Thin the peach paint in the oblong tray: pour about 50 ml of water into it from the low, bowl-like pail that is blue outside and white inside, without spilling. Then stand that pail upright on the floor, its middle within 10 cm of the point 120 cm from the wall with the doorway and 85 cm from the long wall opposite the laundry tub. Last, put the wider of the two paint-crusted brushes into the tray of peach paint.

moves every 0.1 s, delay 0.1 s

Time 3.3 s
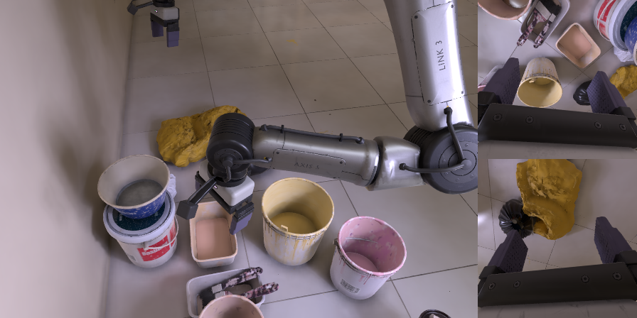C546 R443631522490599486440505580094e510569579 L495635350486599501435490575094e583590343

hold
B499500505
B495500516
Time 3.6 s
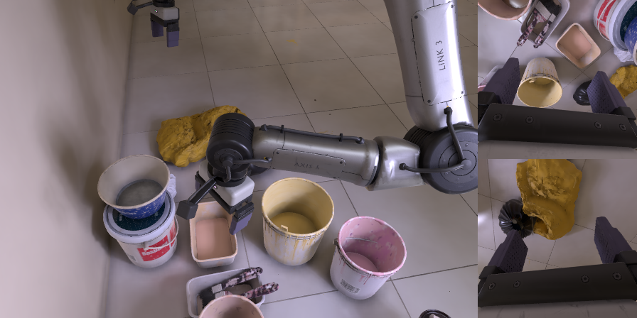C546 R443631522490599486440505580094e510569579 L495635350486599501435490575094e583590343

B489500533
B484500549
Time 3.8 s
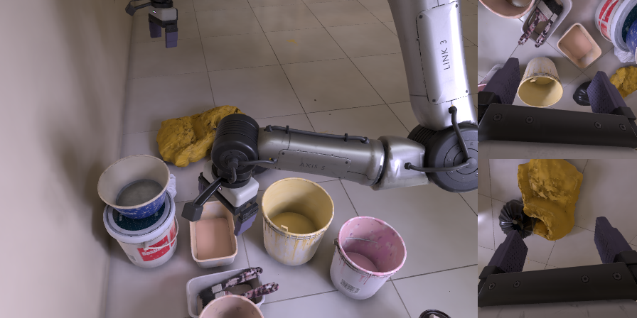C546 R442631520490599486439505579094e508569578 L497635350486599501434490574094e585590343

B480500562
B477501569
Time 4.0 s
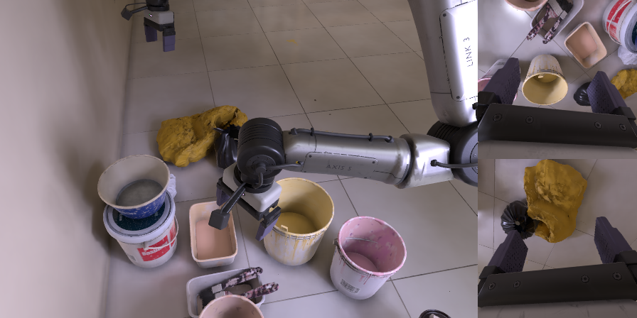C546 R440631511491599485432505573094e503569575 L510635345486599499427490568094e595590346

B475503573
B476504573
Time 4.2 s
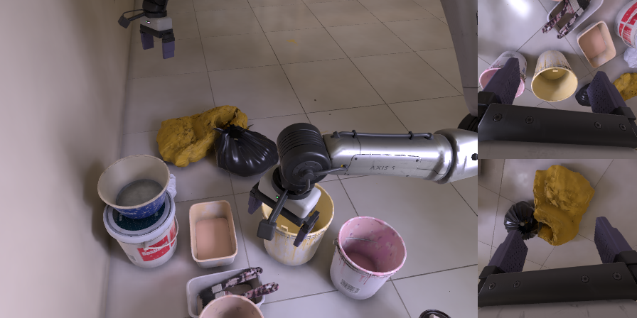C546 R441631499493599485425505566094e496569570 L526635342486599498421490560094e610590351

B478505568
B482505558
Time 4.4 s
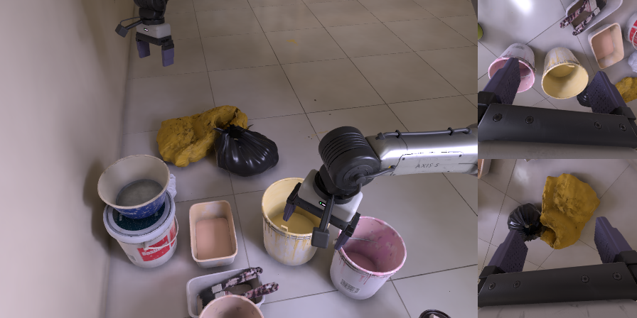C546 R441631490494599484420505560094e489569563 L539635340487599497416490554094e625590357

B486504545
B492503530
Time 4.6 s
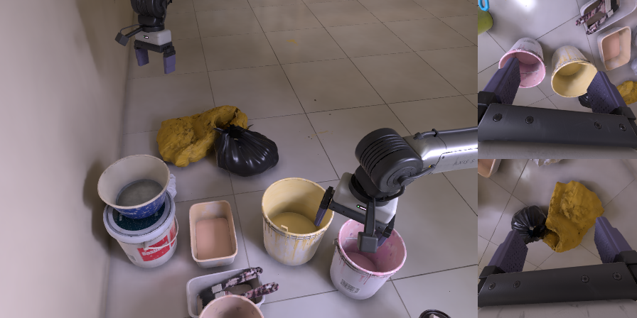C546 R444631477496599484414505551094e483569556 L557635338487599496411490545094e638590363

B497502513
hold
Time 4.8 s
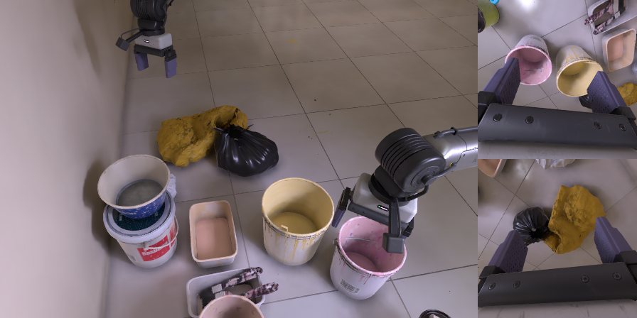C546 R444631472497599484412505548094e481569552 L563635338487599495409490541094e644590367

hold
hold
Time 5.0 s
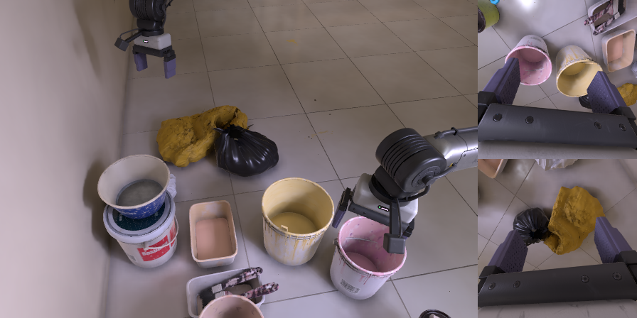C546 R444631472496599484412505548094e480569552 L562635337487599495410490541094e645590367

hold
hold
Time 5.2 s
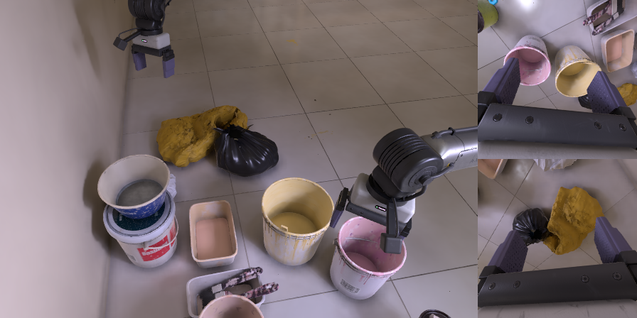C546 R443631472496599483412505548094e480569552 L561635338487599495410490542094e644590367

hold
hold
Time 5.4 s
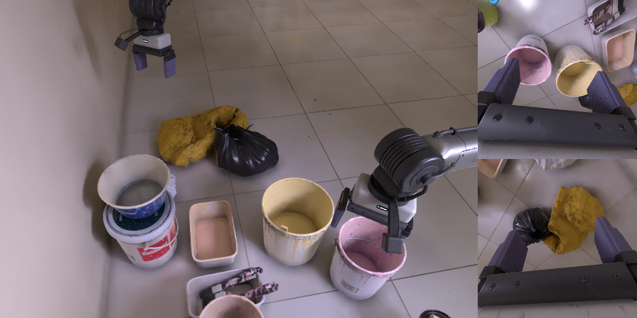C546 R444631472496599484412505548094e480569552 L562635338487599495410490542094e644590367

hold
hold
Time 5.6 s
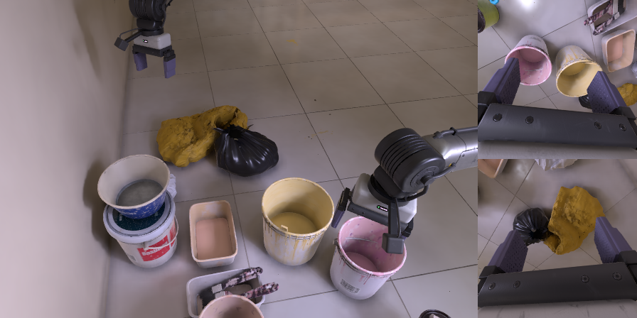C546 R444631472496599483412505548094e480569552 L562635337487599495410490541094e645590367

hold
R502502494499498501488
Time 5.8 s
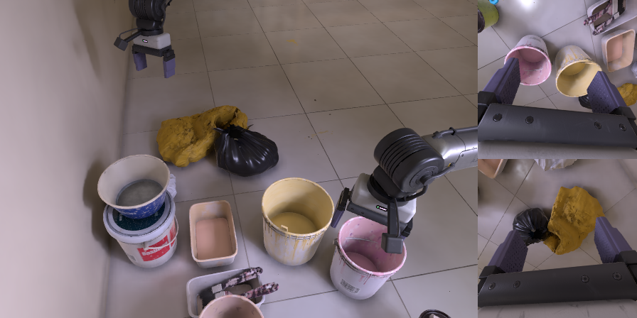C546 R443631472496599483412505548094e480569552 L561635338487599495410490541094e645590367

R503504486498496502477
R505507474496493504500
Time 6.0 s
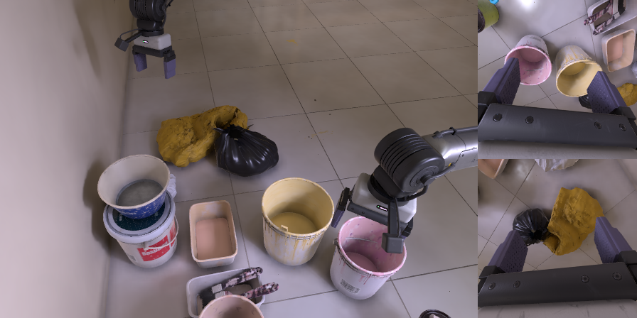C546 R444631471496598483411504546094e480569551 L562635338487599495410490541094e645590367

R507509464495490506465
R509512454493487508500
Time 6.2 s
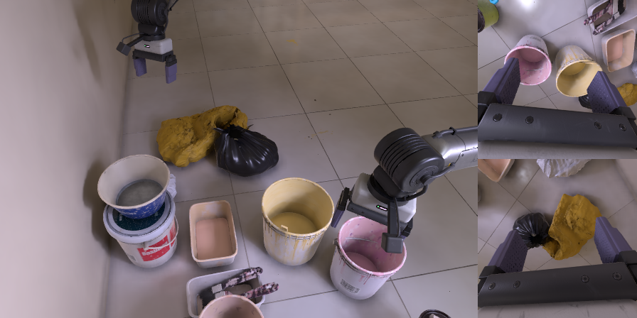C546 R445633465494598479409503541092e481571549 L561635338487599495410490541094e645590367

R510514448492485509460
R511514445491484509500
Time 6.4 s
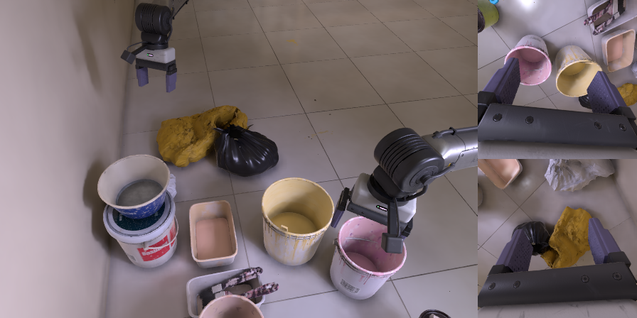C546 R446635458491597476406500535078e481576544 L561635338487599495410490541094e645590367

R512514445491484509500
R511514446491485509500
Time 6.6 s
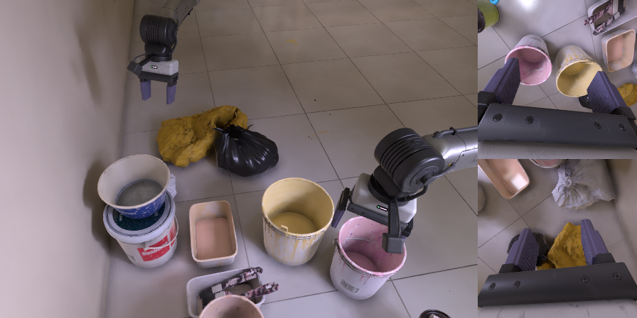C546 R449638444488594467402495521056e481581537 L562635338487599495410491541094e645590367

R511514445492485510500
R512514445492484510500
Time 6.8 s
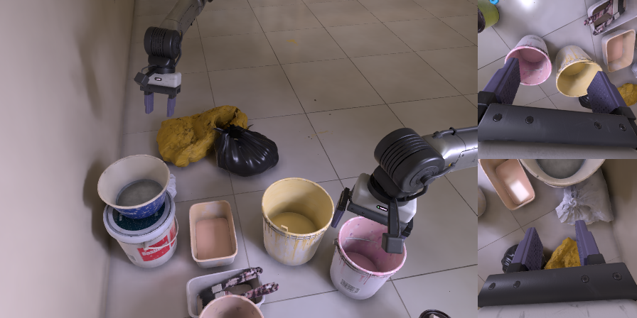C546 R451641433486590460401489511047e482585530 L561635338487599495410490541094e645590367

R512513446492484509500
R511512451492486508500
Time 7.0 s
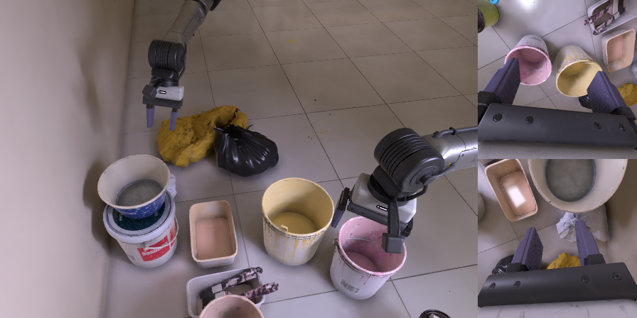C546 R453644421485587453402483500047e483589522 L562635338487599495410491541094e645590367

R509510459493488507500
R507508471495491505500
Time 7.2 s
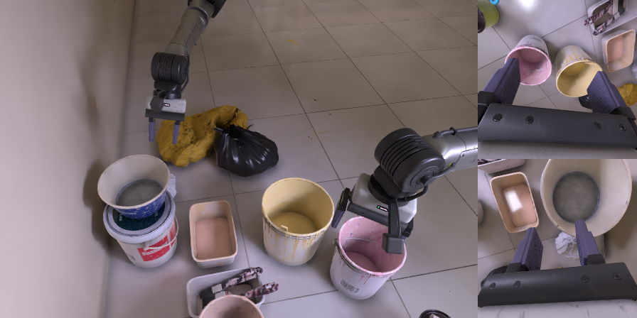C546 R455646413485584449403478494047e483591515 L562635337487599495410491541094e645590367

R504505482497494504500
R501502492
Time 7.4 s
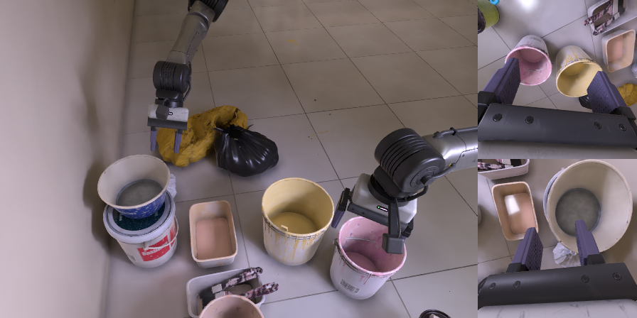C546 R457648406485582444404474487047e484592510 L562635337487599495410491541094e645590367

hold
hold
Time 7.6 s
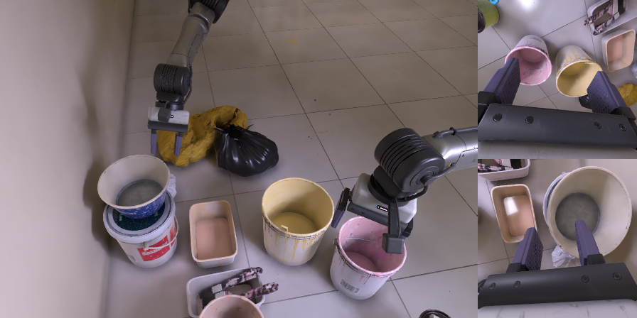C546 R457648404485581443405472486047e484593508 L562635337487599495410490542094e645590367

hold
R500507499499500500495
R500515497499500500493
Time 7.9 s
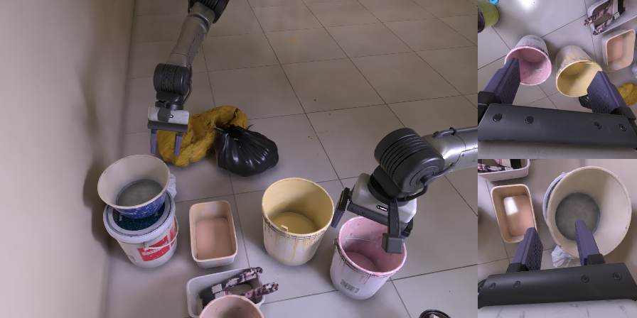C546 R457648404485581443405472486047e484593508 L561635338487599495410490541094e645590367

R500526495
R500533493500500500492
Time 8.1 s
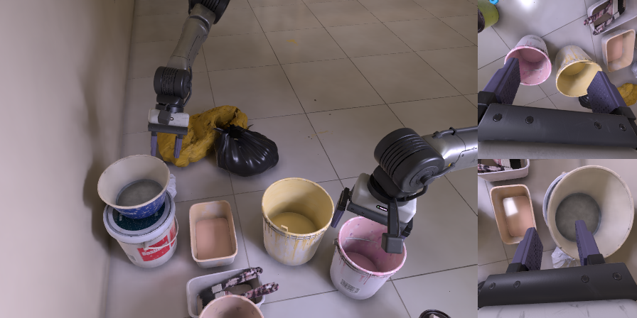C546 R457651404485580442405472486046e485593507 L561635338487599495410490541094e645590367

R499534491
R498529490
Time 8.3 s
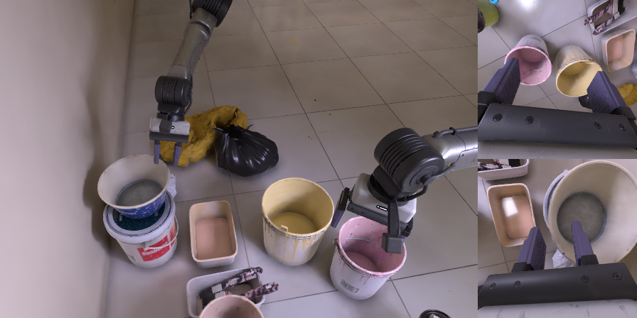C546 R457658403485580442405472486038e486594503 L561635338487599495410490541094e645590367

R497524490
R498521491
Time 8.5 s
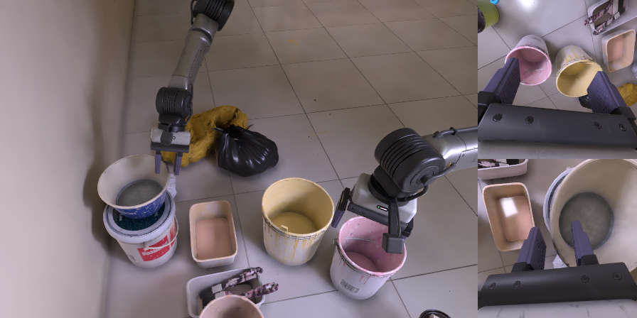C546 R457663401485580442405472486038e487595499 L562635338487599495410490541094e645590367

R498515493
R499510495
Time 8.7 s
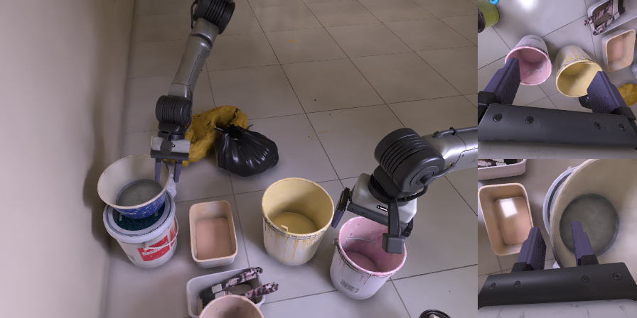C546 R456669398485580442405472486038e487596494 L561635337487599495410490541094e645590367

hold
hold
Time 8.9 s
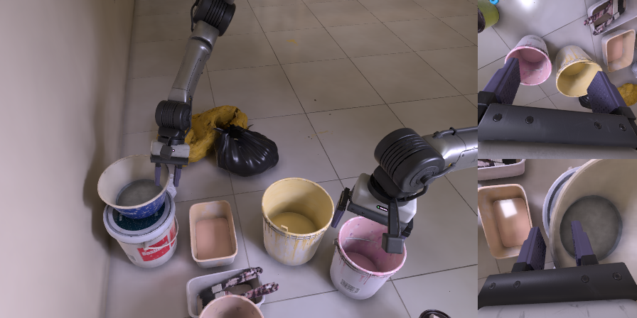C546 R456671397485580442405472486038e488595491 L562635337487599495410490541094e645590367

hold
R500500501500500500462
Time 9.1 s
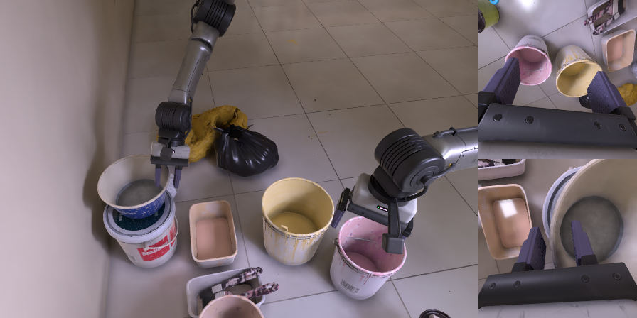C546 R456671397485580442405472486038e488596491 L562635337487599495410490541094e645590367

hold
hold
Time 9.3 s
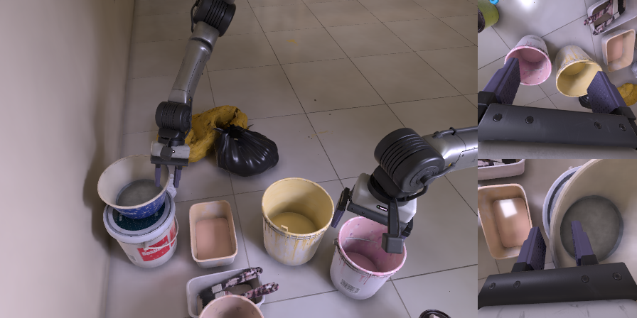C546 R456671397485580442405472486038e488596491 L561635338487599495410490541094e645590367

hold
hold
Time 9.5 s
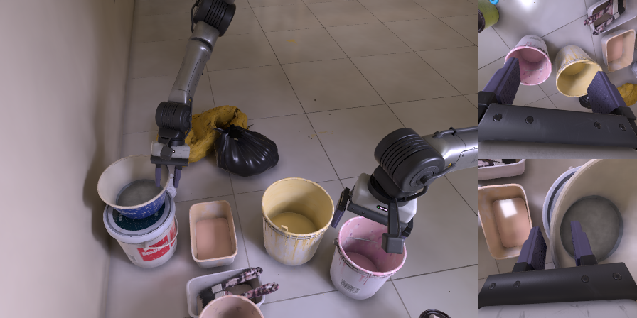C546 R456671397485580442405472486032e488596491 L562635338487599495410490541094e645590367

hold
hold
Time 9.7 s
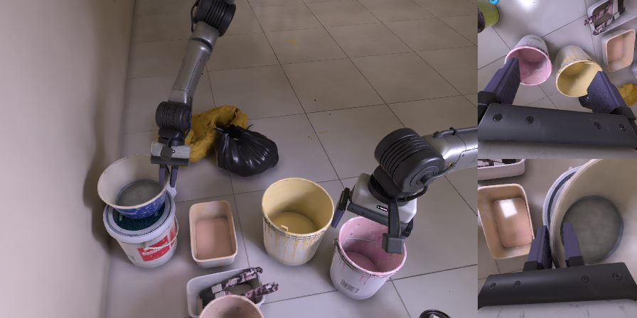C546 R456671397485580442405472486014e488596491 L562635338487599495410490541094e645590367

hold
hold
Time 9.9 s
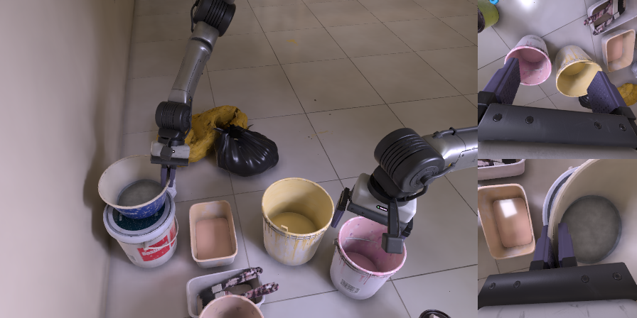C546 R456671397485580442405472486008e488596491 L561635338487599495410490541094e645590367

hold
hold
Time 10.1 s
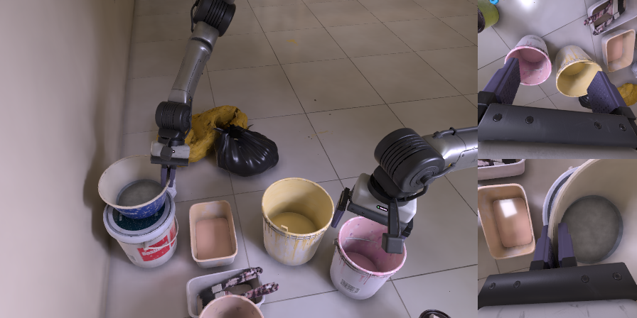C546 R456671397485580442405472486007e488596491 L561635338487599495410490541094e645590367

hold
R500498500
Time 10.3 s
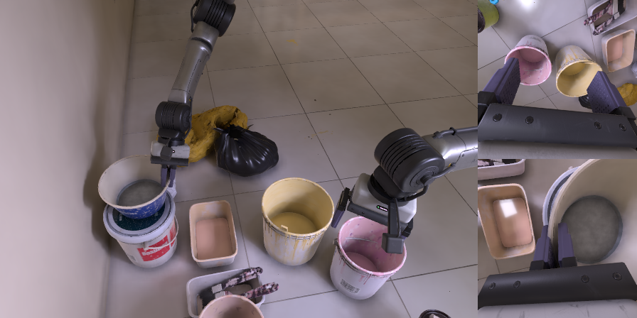C546 R456671397485580442405472486007e488596491 L561635338487599495410490541094e645590367

R500495500
R503491502501499500500
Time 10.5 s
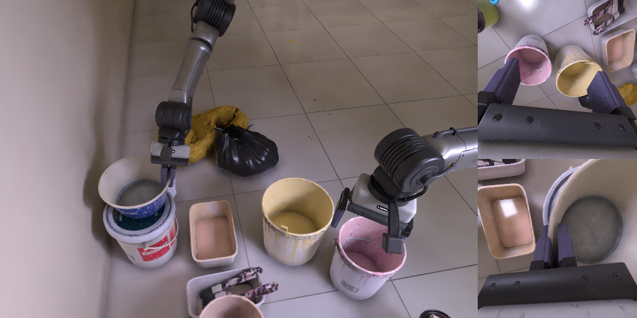C546 R456671397485580443405472486007e488596491 L562635338487599495410490541094e645590367

R506487505501498500500
R514485510501495501500
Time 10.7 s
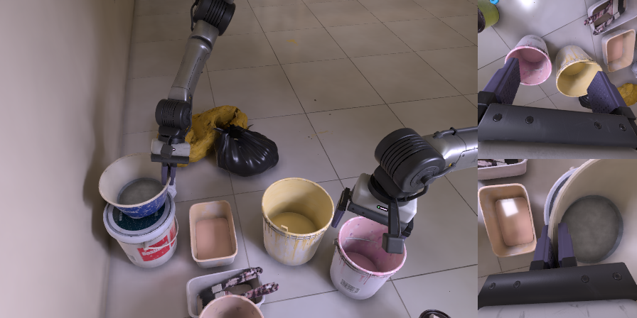C546 R457669398486581443405473485007e487595493 L562635337487599495410490541094e645590367

R522486515502493501500
R533489521503490500500
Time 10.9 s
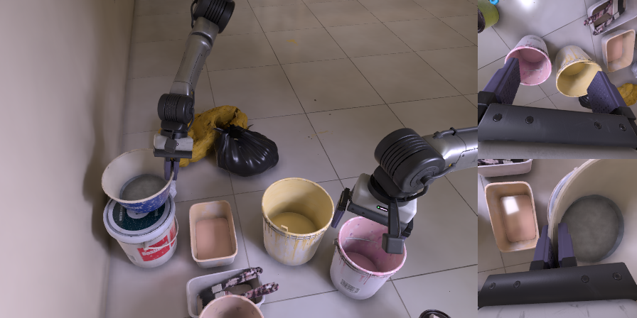C546 R460666400488582443406473481007e487595496 L561635337487599495410490541094e645590367

R540493526504487500500
R545495529504485500500
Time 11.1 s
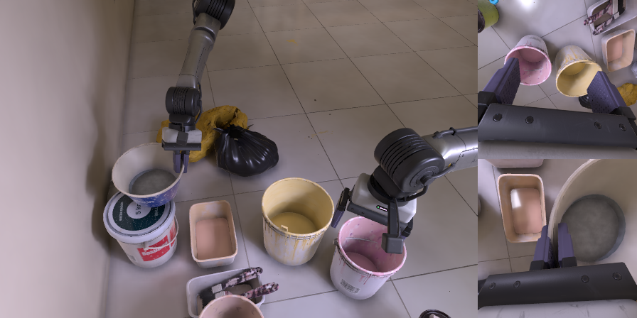C546 R467664404493583445407474473007e487595502 L561635338487599495410490542094e645590367

R547497531505485500500
R546499530506486500500
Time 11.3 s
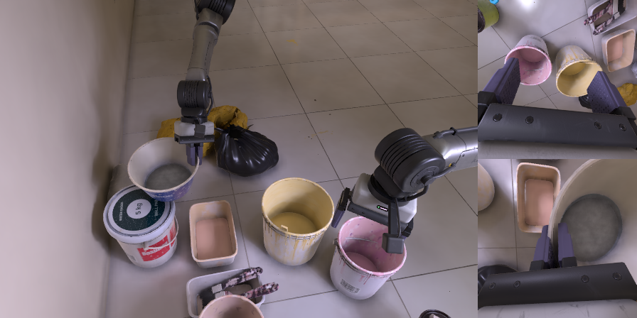C546 R474663409497584447410475465007e488595509 L562635338487599495410490541094e645590367

R542503527507487500500
R537509522509488499500
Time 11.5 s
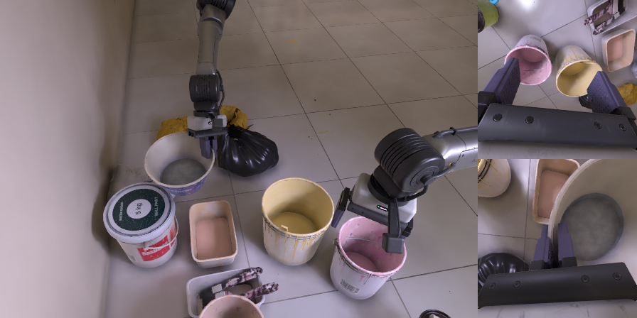C546 R484663415502587450414477456007e489594515 L562635338487599495410490541094e645590367

R529516516511490500500
R521524509514493501500
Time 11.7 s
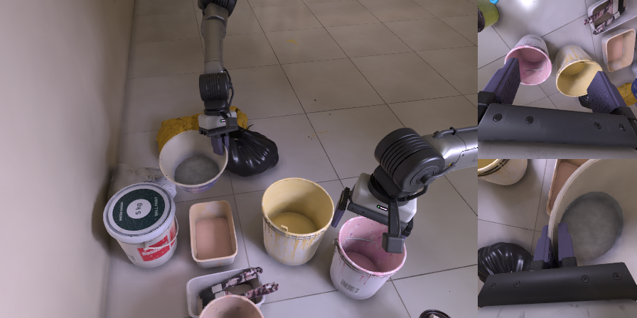C546 R493665422508590458418482445007e489594517 L562635338487599495410490541094e645590367

R514530505516495502500
R509533502517497502500
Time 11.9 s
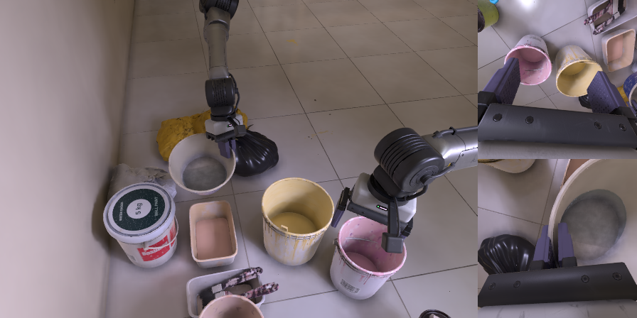C546 R497671423509595469421488440007e490595514 L562635338487599495410490541094e645590367

R506533501517498503500
R505529501515498503500
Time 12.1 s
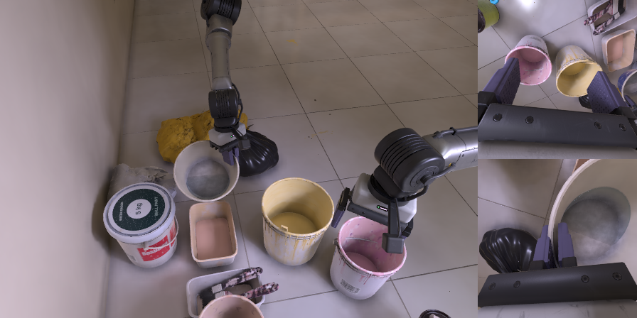C546 R499676424509597478422493438007e492597508 L562635338487599495410490541094e645590367

R504523501512498502500
R502515500508499502500
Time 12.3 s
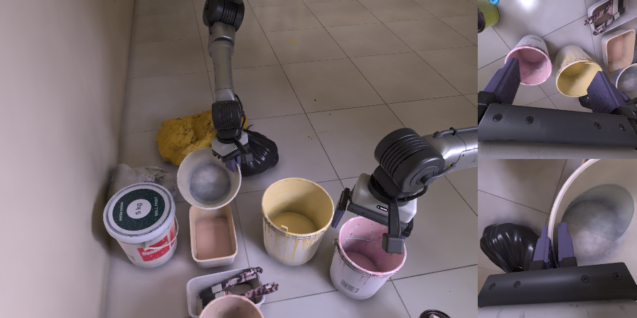C546 R500684424508599491423500436007e494599501 L562635337487599495410491541094e645590367

R501509500505500501500
R500503500502500501500
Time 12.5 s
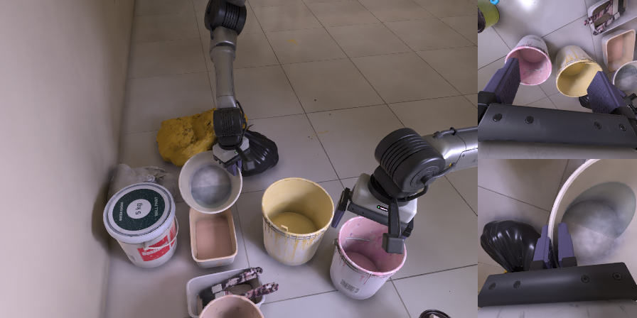C546 R501687424507600497424503436007e495600496 L562635337487599495410490541094e645590367

hold
hold
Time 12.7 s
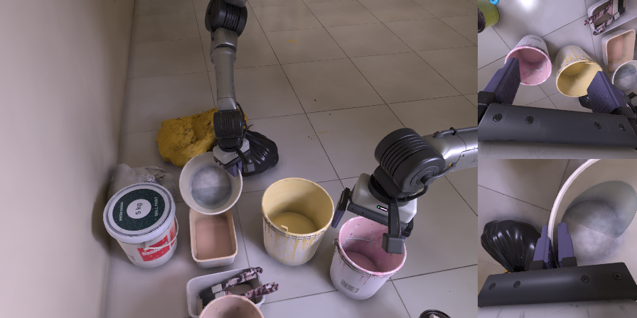C546 R501688424507600498424504436007e496600495 L562635337487599495410490542094e645590367

R500500499502500501500
R500500498504500501500
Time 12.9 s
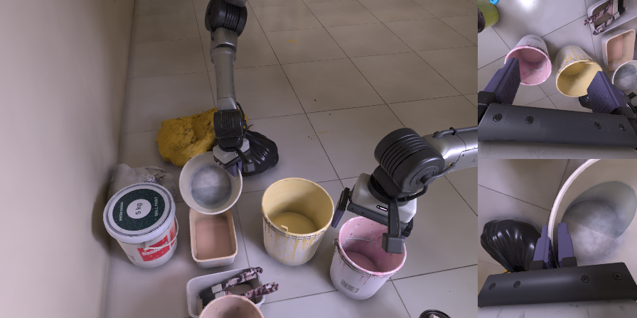C546 R501688424507600499424504436007e496600495 L562635338487599495410490541094e645590367

R500499495507500502500
R500498494509500502500
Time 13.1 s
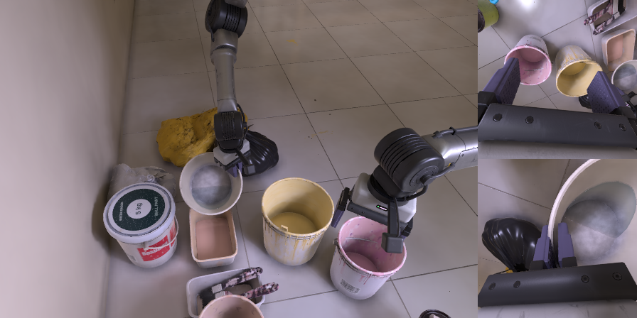C546 R501688424507600502424507436007e496600493 L562635338487599495410490541094e645590367

R500498493511500502500
R501499494512500502500
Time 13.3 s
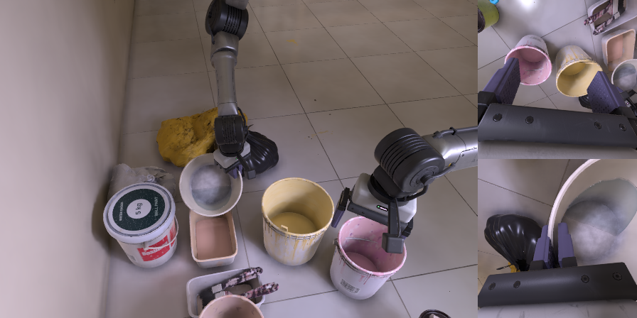C546 R501688423506600508423509436007e496600489 L562635338487599495410490541094e645590367

R501499494511499502500
R501498494509499502500e501495475
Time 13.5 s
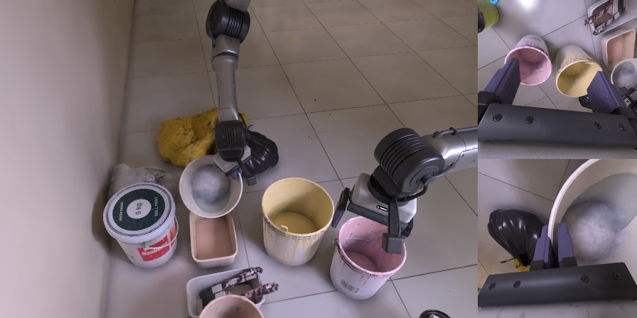C546 R501688421505598519423516438007e497599483 L562635338487599495410490541094e645590367

R500498494508500502500e499494476
R499497494508500502500e500494476
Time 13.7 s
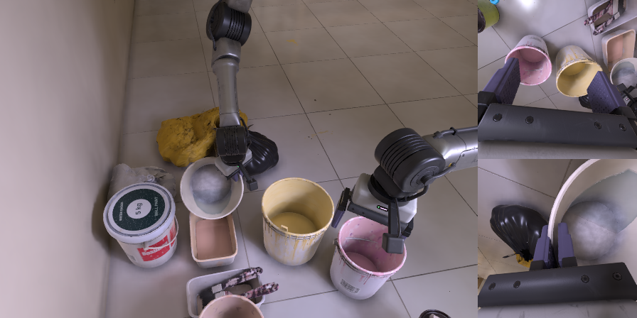C546 R502687420504597525424519438007e498599478 L562635338487599495410491541094e645590367

R500498495508500502500e503495478
R500497495507500502500e505497479
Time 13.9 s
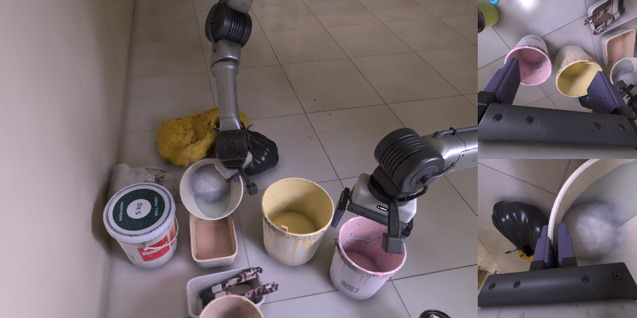C546 R501687419503595531423522440007e498597473 L561635338487599495410490541094e645590367

R501498495506500502500
R500498496504500501500
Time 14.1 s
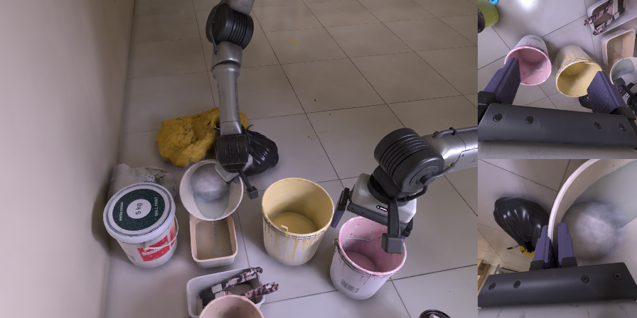C546 R501687418502593536423524441007e499596469 L561635337487599495410490541094e645590367

R500498498502500501500
R499499500501500501500
